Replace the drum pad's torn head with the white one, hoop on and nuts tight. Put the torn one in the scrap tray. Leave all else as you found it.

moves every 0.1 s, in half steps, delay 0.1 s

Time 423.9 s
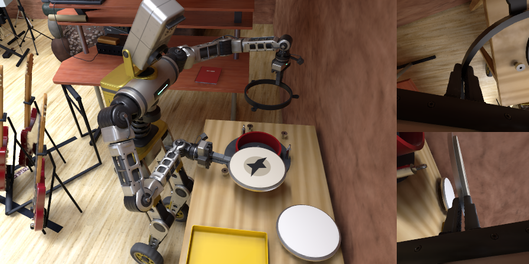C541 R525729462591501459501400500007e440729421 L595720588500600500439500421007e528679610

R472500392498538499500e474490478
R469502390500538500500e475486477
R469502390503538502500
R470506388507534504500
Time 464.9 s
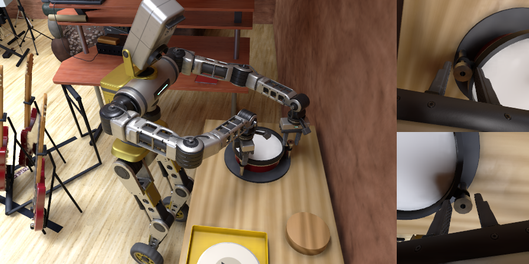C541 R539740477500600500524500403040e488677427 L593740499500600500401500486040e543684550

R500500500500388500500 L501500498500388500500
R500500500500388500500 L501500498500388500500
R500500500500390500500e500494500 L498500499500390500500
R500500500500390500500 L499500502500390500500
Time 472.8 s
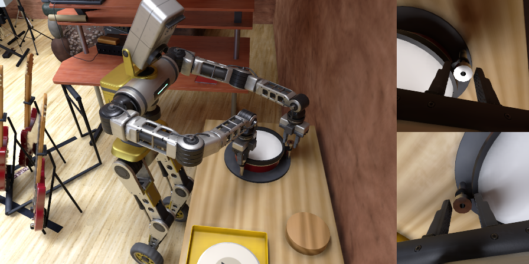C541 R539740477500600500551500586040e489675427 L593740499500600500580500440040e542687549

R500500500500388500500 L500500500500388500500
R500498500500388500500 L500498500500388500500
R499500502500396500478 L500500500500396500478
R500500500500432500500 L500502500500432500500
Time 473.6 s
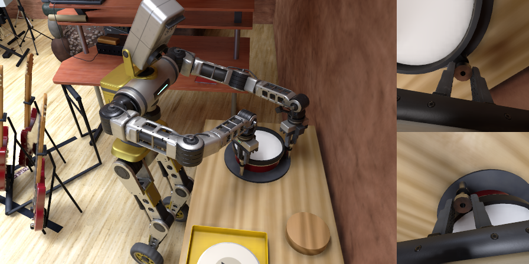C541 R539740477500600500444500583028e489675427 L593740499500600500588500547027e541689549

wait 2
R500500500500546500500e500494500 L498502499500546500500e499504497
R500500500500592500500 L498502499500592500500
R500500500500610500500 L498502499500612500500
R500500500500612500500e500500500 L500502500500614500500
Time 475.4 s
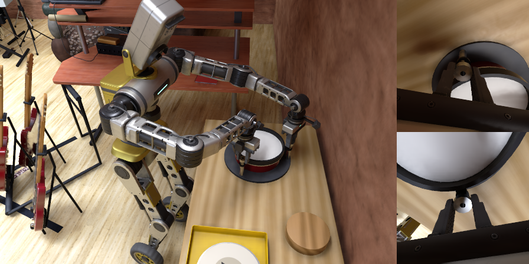C541 R539740477500600500573500432028e488676427 L593740499500600500423500436027e542685550

R503502502501614498500 L499502497500614500500
R504502500501610498500 L499502497500610500500
R504502500501592498500 L499502497500592500500
R504502500501572498500e502498501 L499502497500574500500
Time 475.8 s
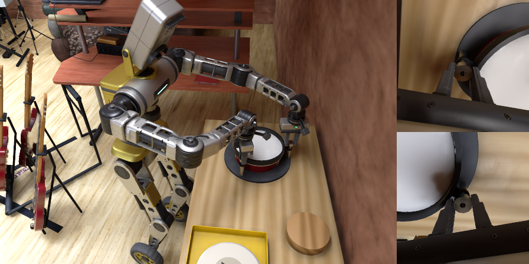C541 R539741477500600500502500400028e488677427 L593740499500600500401500511027e543684550

R503500499500564500500 L499502497500564500500
R503500499500560500500 L499502497500560500500
R502500501500544500500 L498502499500548500500
R500500500500486500500 L500500500500486500500
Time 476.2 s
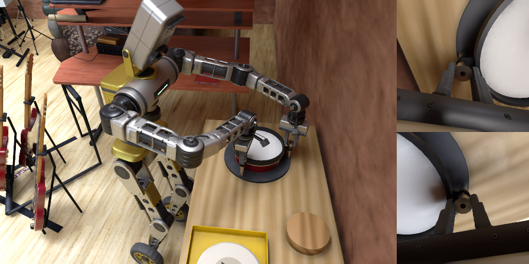C541 R539741477500600500458500409027e488677427 L593740499500600500414500551027e543683550

hold
L502500501500486500500
hold
hold
R500500500500526500500
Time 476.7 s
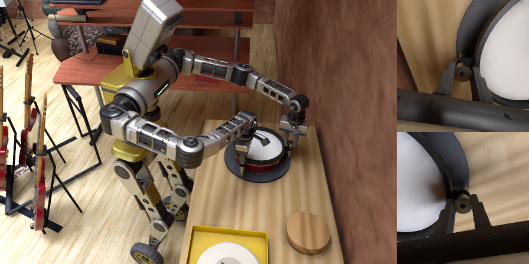C541 R539741477500600500467500405027e488677427 L593740499500600500410500543027e543683550

R500500500500554500500
R500500500500566500500e502496501
R500500500500566500500
R500500500500568500500
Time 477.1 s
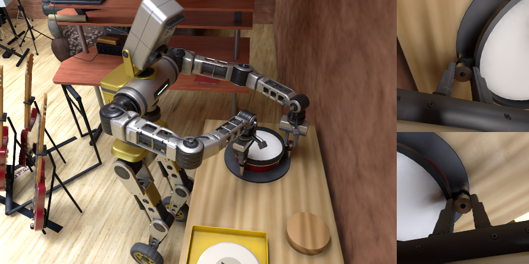C541 R539741477500600500441500420027e488677427 L593740499500600500410500543027e543683550

R500500500500566500500
R500500500500494500500 L500500500500500500500
hold
hold
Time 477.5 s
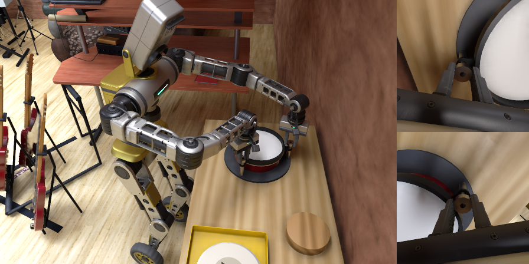C541 R539741477500600500421500439027e488677427 L593740499500600500410500543027e543683550

hold
hold
R500500500500496500517 L500500500500500500517
hold
hold
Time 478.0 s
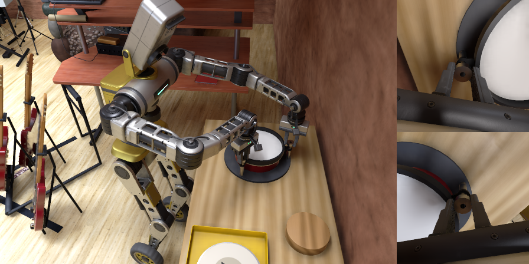C541 R539741477500600500425500434029e488678427 L593740499500600500410500543042e543683550

hold
R500498500 L500498500
R500480500 L500480500500498500500
R500456500 L499456502500494500500
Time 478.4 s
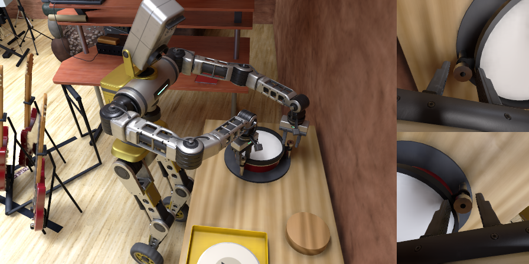C541 R539740477500600500426500433044e488678427 L593740499500600500410500543044e543683550

R494432494500498500500e496460488 L490446515500468500500
R487418487500496500500e493452481 L478454531500436500500
R468426468500490500500 L464470553500418500500
R449448446500482500500 L453484570500414500500
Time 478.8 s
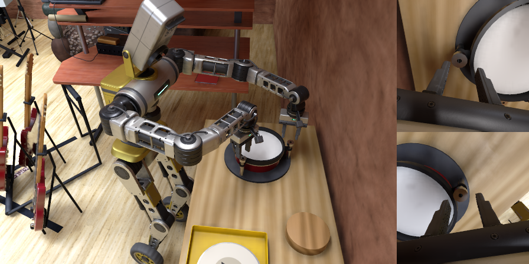C541 R538727475500600500427500432044e487670424 L591731502500600500402500520044e544680557

R436468430500478500500 L442496582499416502500
R432474428500476500500 L439498587499420502500
R431476427499474502500 L437500590501424503500
R431478427499476502500e422488436 L438502589501424503500
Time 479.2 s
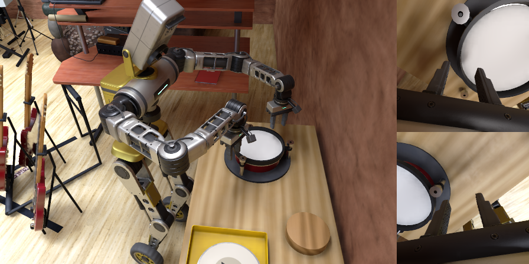C541 R526718462501600500437500422044e476667410 L580729518501600500408500460044e542683580

R434480429499478502500e423486446 L438502589502422501500
R440482435499478502500 L438502589500422500500
R453484448499482502500 L441520584499430502500
R466488461500488500500 L451544573501440503500
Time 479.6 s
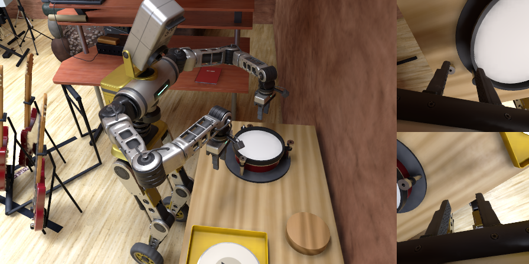C541 R512714447500600500452500412044e460665398 L566729537501600500444500417044e533684601

R481494478 L465570551501460503500
R494498491501498503500 L478584531502480501500
R500500500 L488576518
L493556510500498500500
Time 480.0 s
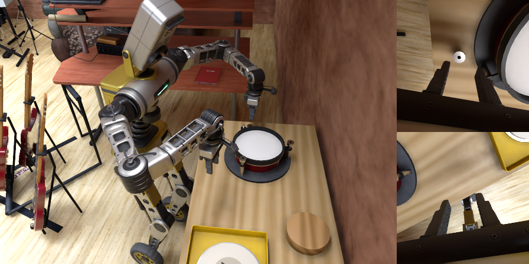C541 R507712442500600500457500410044e453664394 L558742549500600500472500404044e525685612

L497530505
hold
hold
hold
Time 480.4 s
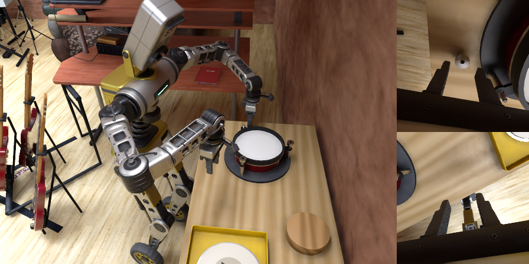C541 R507712442499600500457500410044e453664394 L557749550500600500473500404044e523686613

hold
L500510500500484500500
L500520500500468500500
L499532502500466500500
L500538500500470500500
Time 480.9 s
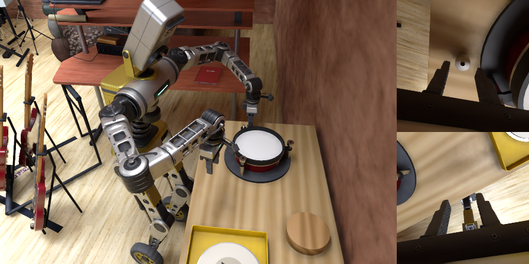C541 R507712442499600500457500410044e453665394 L557752550500600500487500401044e523687613

L500534500500482500500
L500528500
L500516500
L500508500500500500474
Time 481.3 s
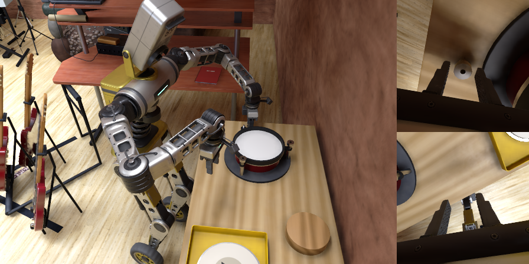C541 R507712442499600500457500410044e453665394 L557759550500600500498500400044e523690612

L500502500
L500500500500502500500
hold
hold
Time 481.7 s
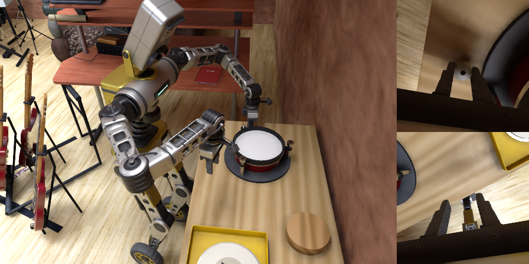C541 R507712442499600500457500410044e453664394 L557759550500600500498500400028e523690612

L500476500
L500448500
L500422500
L498408499500496500500
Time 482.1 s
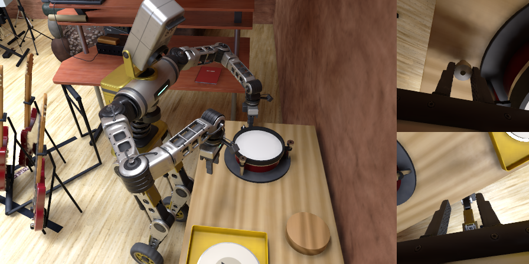C541 R507712442499600500457500410044e453665394 L557752550500600500497500400028e523688613

L494404494500484500500e505468503
L491410487500466500500
L486442477500442500500
L480474468499422502500
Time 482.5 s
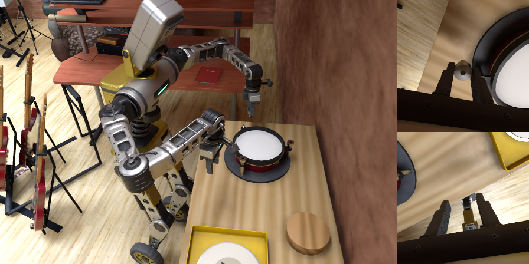C541 R507712442499600500457500410044e453664394 L556733549501600500515500401028e524682614

L478492464499412502500
L478496464500408500500
L478498464502408501500
L478498464502412501500
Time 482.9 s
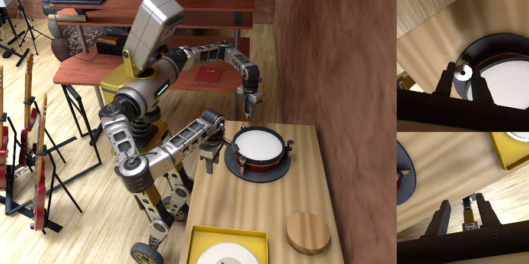C541 R507712442499600500457500410044e453664394 L551731541500600500572500430028e527684610

L480500468500420500500
L483502475500432500500
L489514484500456500500
L495524492500480500500
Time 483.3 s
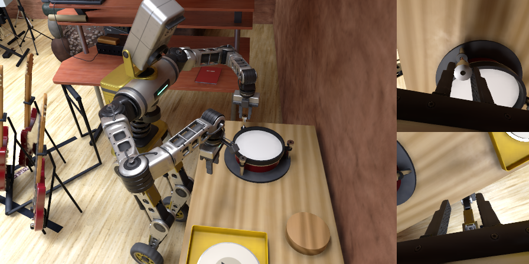C541 R507712442499600500457500410044e453664394 L547731535500600500597500477028e530687604

L499520497
hold
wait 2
L499500502
L499502502
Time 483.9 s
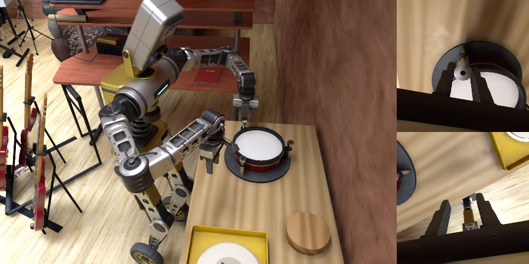C541 R507712442499600500457500410044e453664394 L547734534500600500598500482028e530689604

L500506500
L500510500
L500512500
L500510500498498499500
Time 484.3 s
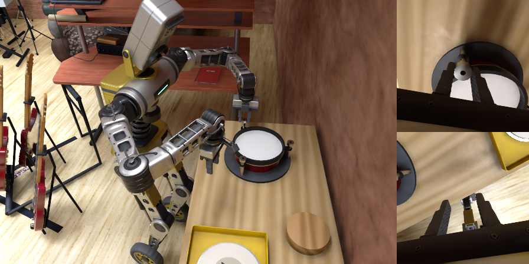C541 R507712442499600500457500410044e453664394 L547736534500600500598500482028e530689604

L502512501
L500512500500500500500
L500512500
hold
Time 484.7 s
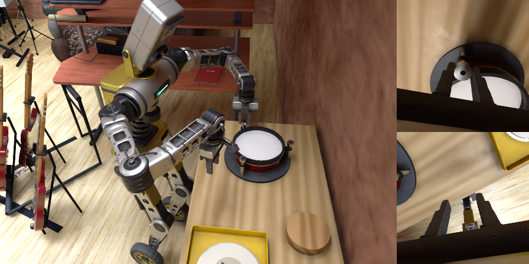C541 R507712442499600500457500410044e453664394 L547739534500600500598500482028e529690604

hold
L499502502500542500500e501490503
L499502502500586500500
L499502502500606500500
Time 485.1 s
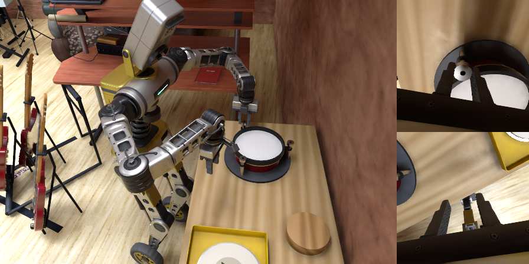C541 R507712442499600500457500410044e453664394 L547739534500600500593500462027e530690604

L499502502500608500500
L499502502500608500500
R500500500 L499502502500608500500
L499502502500606500500
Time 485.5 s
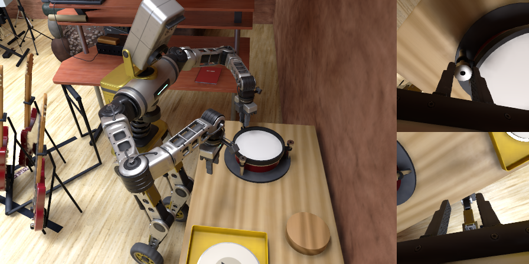C541 R507712442499600500457500410044e453664394 L547739534500600500538500408027e530688604

L500502500500606500500
L500502500500608500500
L499502502500608500500
L499502502500608500500
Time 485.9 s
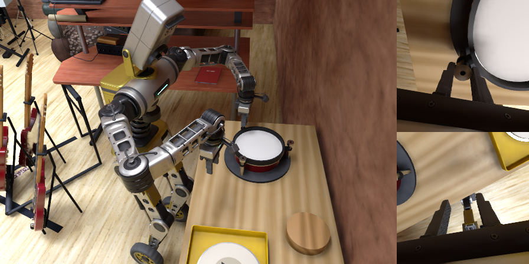C541 R507712442499600500457500410044e453664394 L547739534500600500461500408027e530687604

L499502502500608500500e502486504
L500502500500608500500
L500502500500608500500
L500502500500606500500
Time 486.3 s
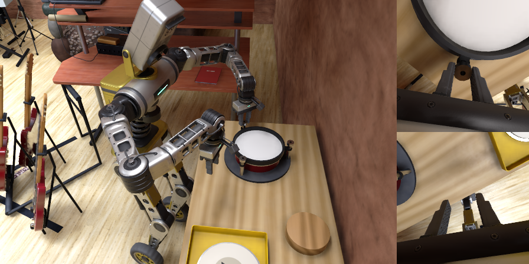C541 R507712442499600500457500410044e453664394 L547739534500600500407500463027e531685605

L499502502500606500500
L499502502500608500500
L500502500500608500500
L500502500500608500500
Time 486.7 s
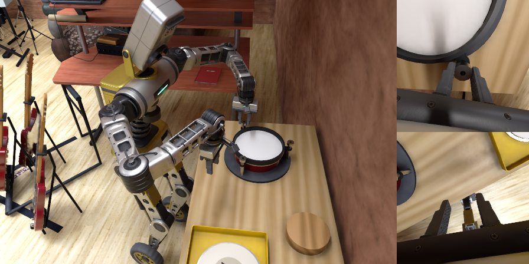C541 R507712442499600500457500410044e453664394 L547739534500600500412500548027e531685605

L500502500500608500500
L499502502500608500500
L499502502500608500500
L499502502500608500500
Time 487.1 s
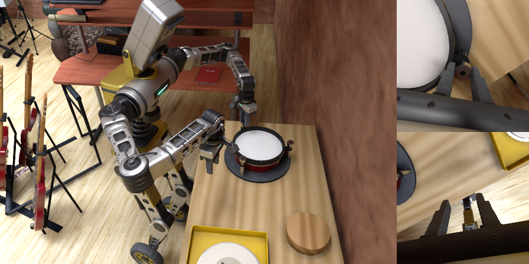C541 R507712442499600500457500410044e453664394 L547739534500600500463500593027e531684605

L500502500500606500500e502490501
L500502500500606500500
L499502502500600500513
L499502502500564500500
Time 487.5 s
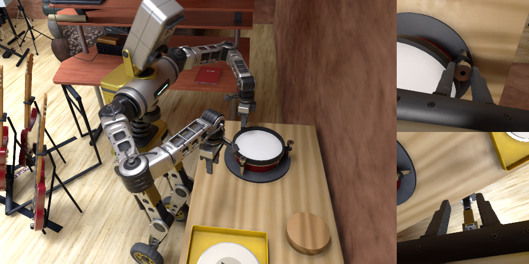C541 R507712442499600500457500410044e453664394 L547739534500600500539500592027e531682605

L499502502500524500500
L501500498500504500500
L501500498500492500500
L501500498500456500500
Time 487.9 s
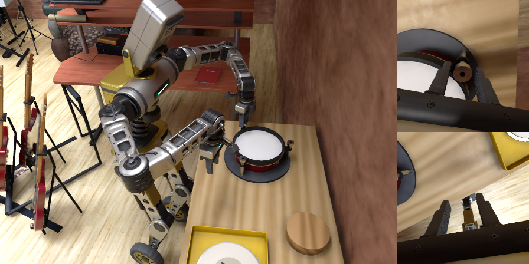C541 R507712442499600500457500410044e453664394 L547739534500600500556500583040e531682605

L500500500500416500500
L500500500500394500500
L500500500500390500500
L500500500500392500500
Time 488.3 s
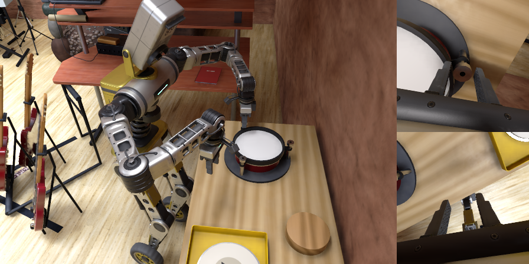C541 R507712442499600500457500410044e453664394 L547739534500600500498500600040e531683605

L500500500500392500500
L500500500500390500500e501498498
L500500500500390500500
L500500500500392500500
